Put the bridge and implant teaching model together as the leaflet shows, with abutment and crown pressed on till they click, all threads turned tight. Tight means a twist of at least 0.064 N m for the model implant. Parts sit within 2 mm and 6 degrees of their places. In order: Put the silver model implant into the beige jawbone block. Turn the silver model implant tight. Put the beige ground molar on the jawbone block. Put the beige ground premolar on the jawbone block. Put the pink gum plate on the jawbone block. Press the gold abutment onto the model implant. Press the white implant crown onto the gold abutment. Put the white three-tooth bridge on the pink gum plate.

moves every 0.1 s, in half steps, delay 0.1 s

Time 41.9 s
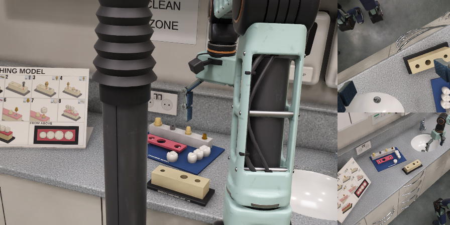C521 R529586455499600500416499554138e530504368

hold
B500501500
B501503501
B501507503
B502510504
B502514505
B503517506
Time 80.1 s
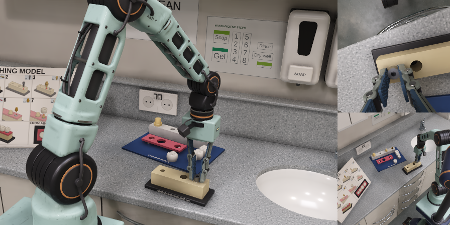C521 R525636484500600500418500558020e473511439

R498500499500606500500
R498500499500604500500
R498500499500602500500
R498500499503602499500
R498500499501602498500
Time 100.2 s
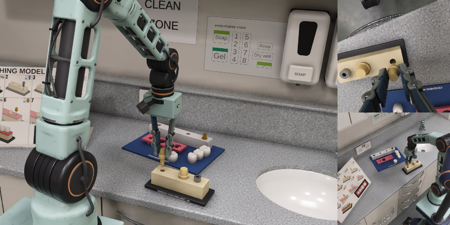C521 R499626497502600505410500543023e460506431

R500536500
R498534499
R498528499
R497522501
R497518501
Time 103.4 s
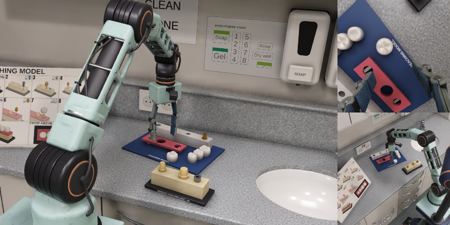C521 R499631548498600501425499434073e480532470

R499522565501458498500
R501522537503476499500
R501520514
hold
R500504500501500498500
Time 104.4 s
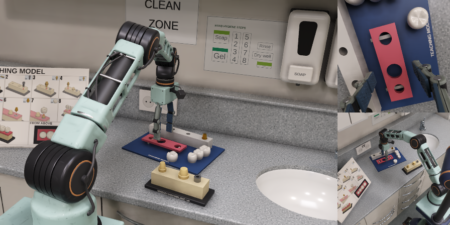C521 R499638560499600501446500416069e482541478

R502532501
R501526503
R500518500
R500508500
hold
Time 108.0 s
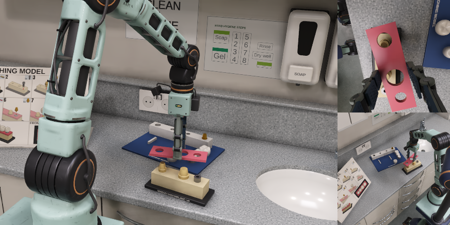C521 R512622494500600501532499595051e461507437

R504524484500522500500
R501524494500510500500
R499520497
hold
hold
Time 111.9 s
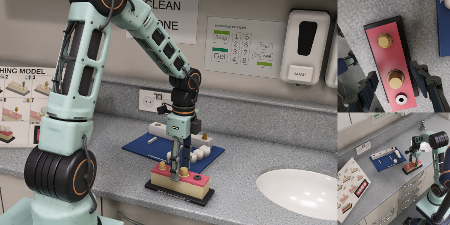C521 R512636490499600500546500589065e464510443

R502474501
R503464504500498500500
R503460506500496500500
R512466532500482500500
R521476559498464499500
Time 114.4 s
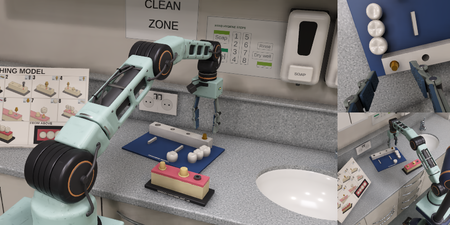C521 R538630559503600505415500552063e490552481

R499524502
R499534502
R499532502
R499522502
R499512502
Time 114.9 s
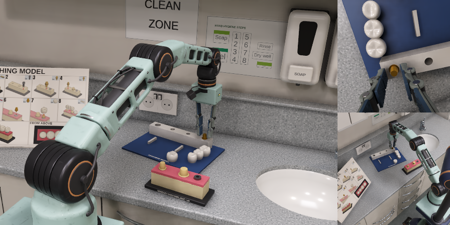C521 R538637559503600505415500552029e490554482

hold
hold
hold
R500498500500500500472
hold
hold
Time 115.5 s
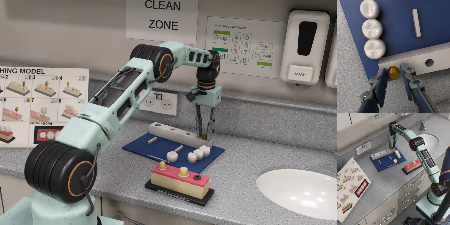C521 R538638560503600505415500552022e490554482

hold
hold
hold
R500496500
R500486500
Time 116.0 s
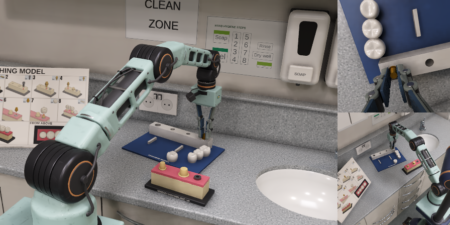C521 R538638560503600505415500552015e490554482

R500474496500502500500
R499468486500506500500
R494468465500512500500
R489472437500522500500
R485476410500532500500
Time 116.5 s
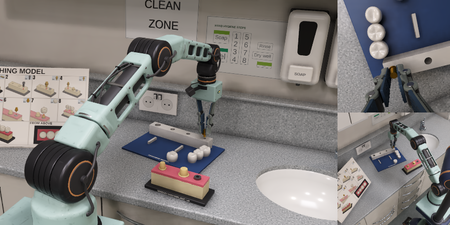C521 R537631554504600505418500558015e487542476

R483480393500538500500
R480482385499540502500
R478484381496542503500
R479486379496542503500
R480486380497542501500
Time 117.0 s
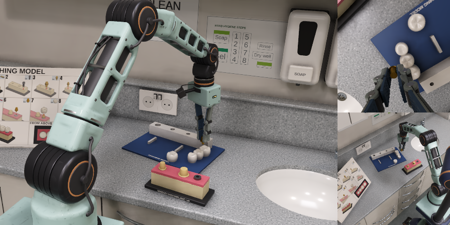C521 R532625524506600504446500584015e476519456

R480486380497542501500
R479486382499542502500
R480488389499540502500
R482494402497536501500
R487502423496528503500
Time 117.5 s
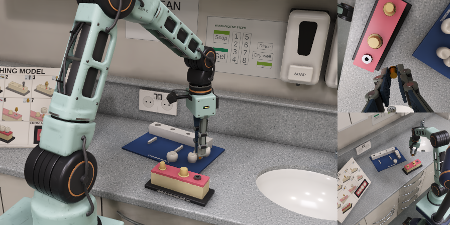C521 R527622496506600503478499598015e467509440

R492512452496516503500
R496516478497508501500
R499518493
R501514498
R500508500
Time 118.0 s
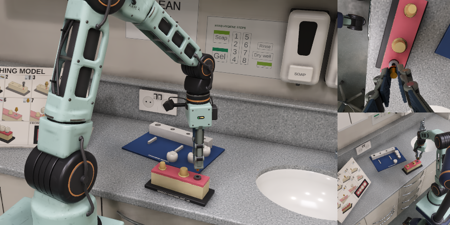C521 R524625483506600500493500600015e465507435

hold
hold
hold
hold
R502504501
R502508501
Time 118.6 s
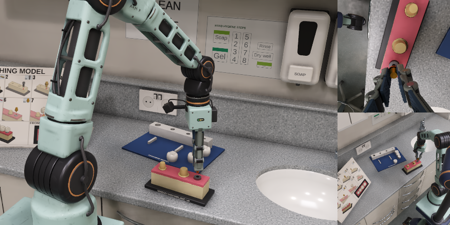C521 R524626484506600500493500600015e465508436

R502510501
R500512500
R500512500
R500510500
R500510500
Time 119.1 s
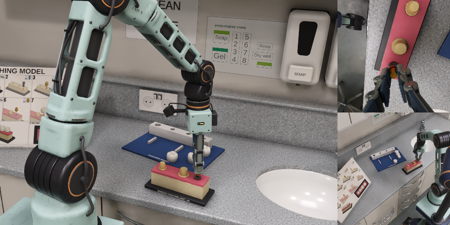C521 R525629484506600500493500600015e466508437

R500510500
R500510500
R500510500
R500508500
R500506500
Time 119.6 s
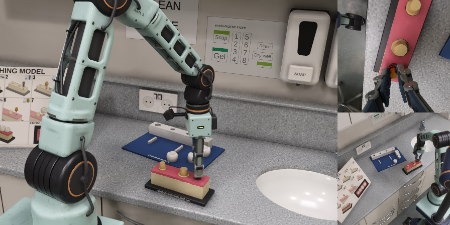C521 R525632484506600500493500600015e467509438

R500506500
R500508500
R500510500
R500512500
R500516500
R502500501
R500498500
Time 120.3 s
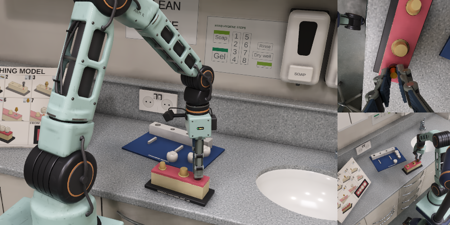C521 R525632484506600501493500600015e467509439

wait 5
R500494500
hold
hold
R500500500
hold
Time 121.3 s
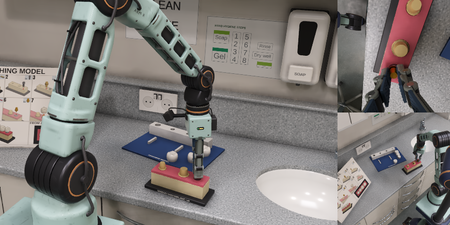C521 R525632484506600500493500600015e467509439

hold
hold
R500500500500500500540
R500500500500500500540
R500500500500500500540
R498500499500500500537
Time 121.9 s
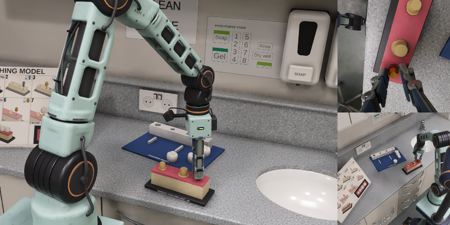C521 R525632484506600500493500600036e467509439

hold
hold
hold
hold
R500494500
R500482500
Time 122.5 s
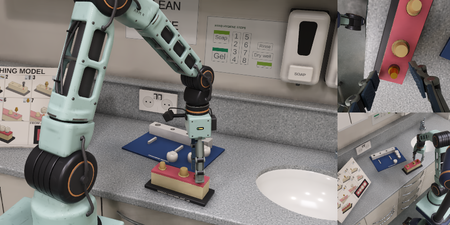C521 R525632484506600500493500600061e467509438

R501468503500498500500
R498458508500492500500
R492458523499480502500
R483472548499460502500
R476494574499438502500
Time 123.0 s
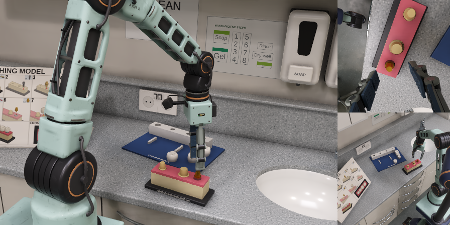C521 R523622489505600501476500597061e465508436

R468512594498420504500
R465522604496410503500
R463528607496408503500
R462528609498406504500
R465528604499410502500
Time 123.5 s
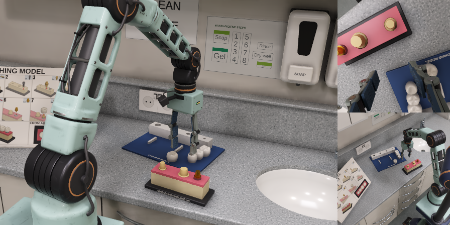C521 R513628517501600501412500547061e471515451

R470528593499418502500
R474530577499434502500
R483528552500456500500
R491524525501476498500
R496516507
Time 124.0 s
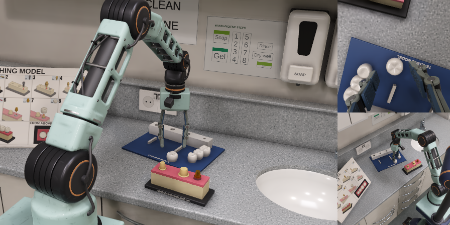C521 R507635535500600499400500496061e476524464

R501510498
hold
hold
hold
R500504500500500500492
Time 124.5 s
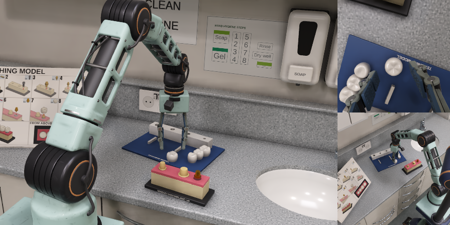C521 R507636535500600500400500495061e476525464

R499510502
R501520503
R502528501
R502530501
R499530502
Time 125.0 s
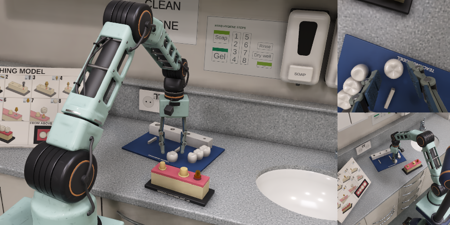C521 R508642535500600500400500495053e477527466

R499524502
R500514500
hold
R500502500
hold
hold
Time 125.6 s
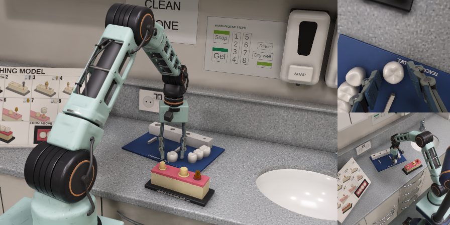C521 R507646535500600500400500495053e478528467

R500500500500500500460
R500500500500500500460
R500500500500500500460
R500500500500500500460
R500500500500500500490
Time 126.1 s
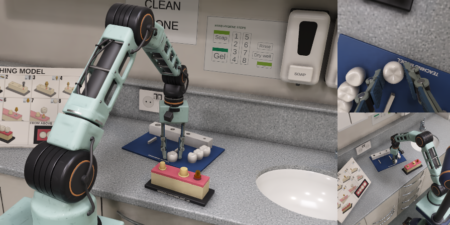C521 R507646535500600500400500495039e478528467

R500500500500500500490
R500498500500500500490
R500486500
R503472495500498500500
R510460473500492500500
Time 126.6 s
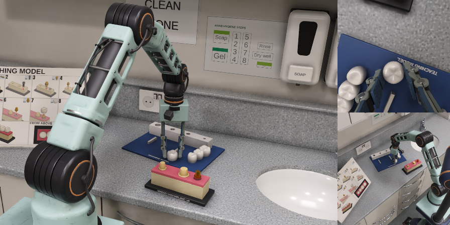C521 R508643535500600500400500495038e477527466

R518456446500486500500
R529454418500480500500
R534454398499474502500
R538454387497470501500
R540454383497468501500
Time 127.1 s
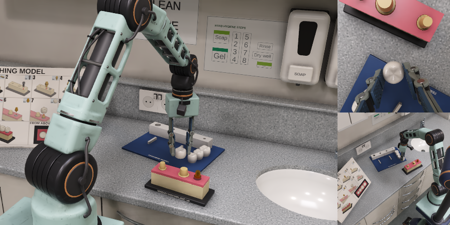C521 R515630512501600501403501474038e476515447

R539456385497468501500
R537462390497470501500
R531474410497476501500
R523488433497482501500
R513506464497490501500
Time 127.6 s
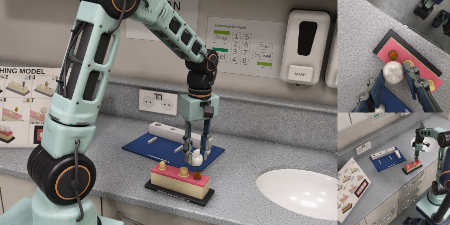C521 R524622485500600501413501451038e471508431

R505516487
R501512498
R500504500
R500500500
hold
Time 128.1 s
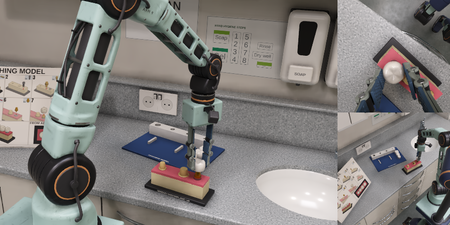C521 R525624484500600500413500450038e472508431

hold
R499502502
R499506502
R497508501
R497510501
R500510500
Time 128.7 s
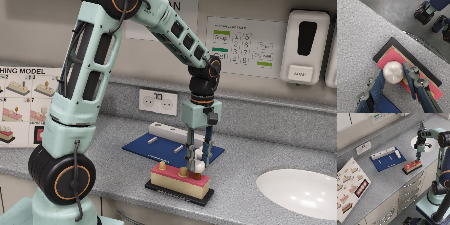C521 R524626484500600500413500450038e472508431

R500512500
R500512500
R500510500
R500508500
R500508500
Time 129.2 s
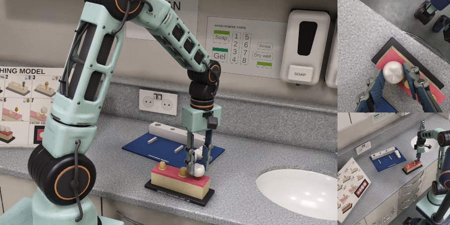C521 R525629484500600500413500450038e474509432

R500508500
R500506500
R499506502
R499508502
R499510502
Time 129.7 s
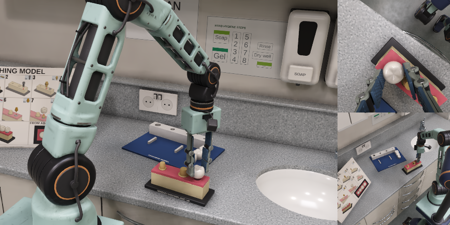C521 R525630484500600500413500450038e474509433

R499512502
R499514502
R501500503500500500500
R499500502
hold
hold
